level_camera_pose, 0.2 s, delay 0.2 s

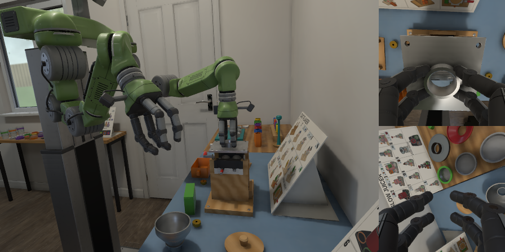R -63 136 478, 42 81 -40, -59 59 55, 24, tips 18 -20 146, 18 20 147, -18 20 146, -18 -20 147. L 125 248 814, 0 100 0, -27 0 -96, 31, tips 20 23 145, 18 -24 145, -18 -24 145, -18 24 145. Base. Camera 466, -2 21 98, 100 8 0
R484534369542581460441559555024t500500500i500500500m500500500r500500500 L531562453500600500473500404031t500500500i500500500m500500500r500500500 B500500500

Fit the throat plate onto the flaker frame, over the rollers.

R484534369542581459441559555024 L531562453500600500473500404016t498468484i504546473m504545473r504454472
